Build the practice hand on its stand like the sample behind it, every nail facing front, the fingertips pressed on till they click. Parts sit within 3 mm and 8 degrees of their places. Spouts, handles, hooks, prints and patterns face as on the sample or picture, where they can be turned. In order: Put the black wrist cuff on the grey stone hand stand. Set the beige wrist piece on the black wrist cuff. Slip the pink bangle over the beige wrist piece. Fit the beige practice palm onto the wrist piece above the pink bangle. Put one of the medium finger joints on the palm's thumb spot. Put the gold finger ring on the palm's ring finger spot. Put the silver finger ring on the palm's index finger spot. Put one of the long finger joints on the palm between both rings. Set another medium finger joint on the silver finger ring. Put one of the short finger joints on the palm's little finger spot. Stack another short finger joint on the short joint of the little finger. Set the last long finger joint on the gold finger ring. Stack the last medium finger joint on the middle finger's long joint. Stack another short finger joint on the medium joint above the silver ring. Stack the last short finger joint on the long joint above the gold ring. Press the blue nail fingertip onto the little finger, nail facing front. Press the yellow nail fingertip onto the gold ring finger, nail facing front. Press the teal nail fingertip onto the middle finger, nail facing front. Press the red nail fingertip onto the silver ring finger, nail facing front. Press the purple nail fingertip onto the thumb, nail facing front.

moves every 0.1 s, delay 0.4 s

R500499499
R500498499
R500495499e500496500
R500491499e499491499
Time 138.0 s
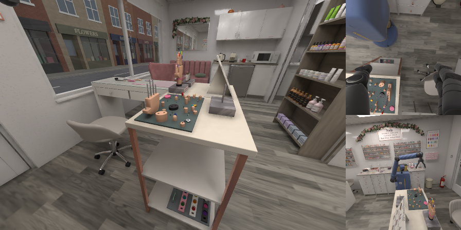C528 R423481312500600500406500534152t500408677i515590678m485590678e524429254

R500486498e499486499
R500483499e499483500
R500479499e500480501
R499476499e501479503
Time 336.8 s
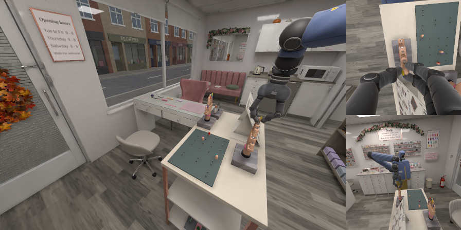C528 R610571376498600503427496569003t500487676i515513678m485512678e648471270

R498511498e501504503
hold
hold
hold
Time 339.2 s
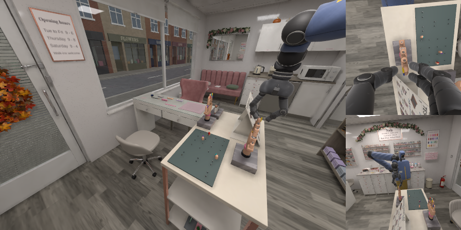C528 R609566375498600503427496569026t500475677i515524678m485524678e647468268

R480507500501459500500t500500501i500500501m500501500e491496506
R480509500501459500500t500499501m500501501e491496506
R480509499501459500500i500502501m500502501e491495506
R480510499501459500500e495501509
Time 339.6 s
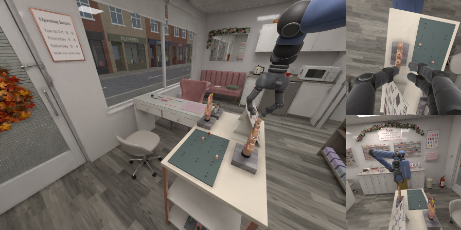C528 R602561375497600502409496542020t500478676i515521678m485521678e641463268

R480510500501458500500e501508513
R481511500501459500500e499507512
R481511500501459500500e495503511
R481510499501459500500e499508513
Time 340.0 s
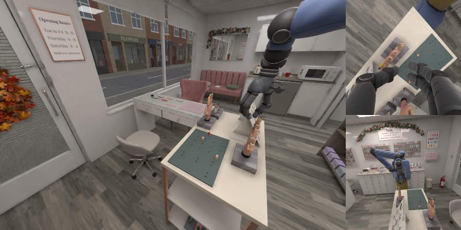C528 R594565376496600501401496483020t500478677i515521678m485521678e636460270

R480510499501459500500
R481511499501459500500
R481511500501459500500
R480510500501459500500
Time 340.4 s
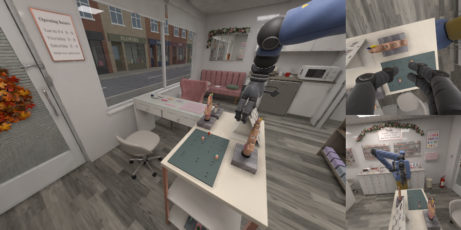C528 R586571376496600499433497426021t500478677i515521678m485521678e635462276

R481511499501459500500e496506513
R482512499501458500500e497507513
R483513500502459500500e493502510
R483513500502459499500
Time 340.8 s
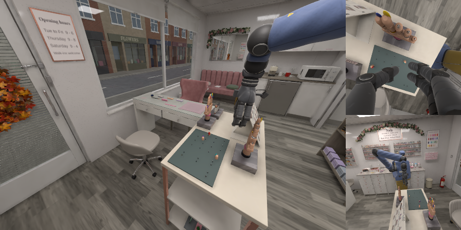C528 R579576376497600498486498401021t500478677i515521678m485521678e630461280

R483513499502460499500
R484514499501462500500e497506510
R486518499501466500500e505514514
R487530499501479500500
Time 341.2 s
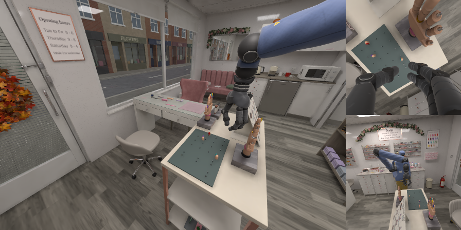C528 R573581376499600498538499407021t500478677i515521678m485521678e628462283

R488542500
R491551500500499500500
R495554499
R498552498e507528522
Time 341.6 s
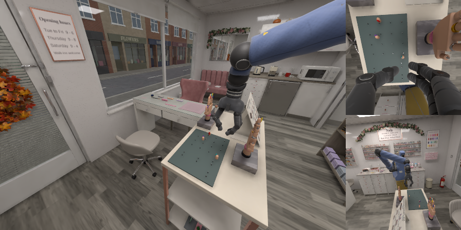C528 R567588376500600499579500438021t500478677i515521678m485521678e625463287

R500544499e505524518
R499531499
R499521499
R499510499e506512506
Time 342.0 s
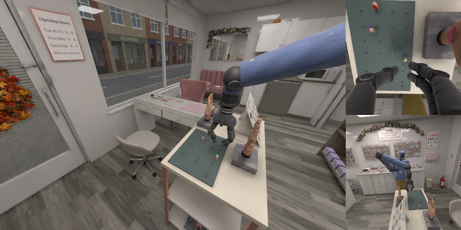C528 R564613376500600499580499440021t500478677i515521678m485521678e628476300

Re508513504
R499500499
hold
R498498500
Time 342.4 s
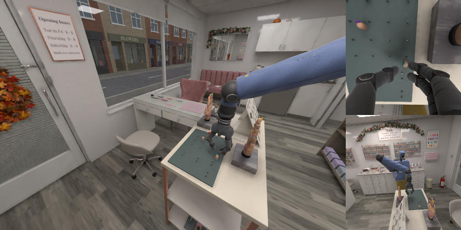C528 R565623376500600499580500440021t500478677i515521678m485521678e628481303

R498498500
hold
hold
R499511499
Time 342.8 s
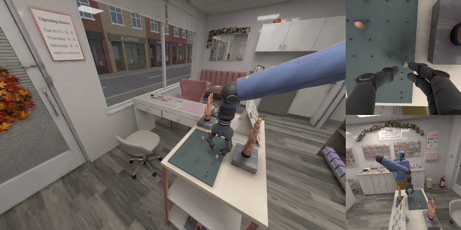C528 R565623376500600500580500440021t500478677i515521678m485521678e630484304

R498522498501500500500
R498526499
R499519500t500505500i500495500m500495500
R499512499t500506500m500494500
R499505499t500506500i500495500
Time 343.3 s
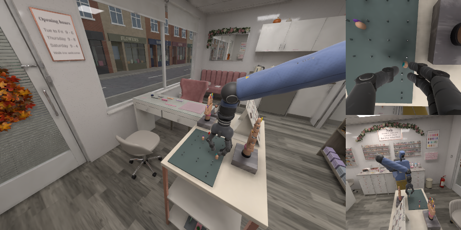C528 R565624376500600500580500440021t500478677i515521678m485521678e630484305

Rt500506500i500495500m500494500
R499499499t500501500i500495500m500494500
Rt500502499i500498499m500498499
Rt500504498i500498498m500499498
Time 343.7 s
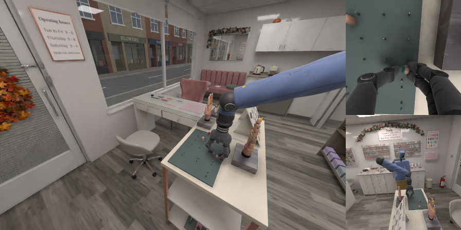C528 R564634375500600500580500440012t500483677i515517678m485517678e631490309

R499500500m500500499
Ri500498499
R499497500m500498500
R499486499
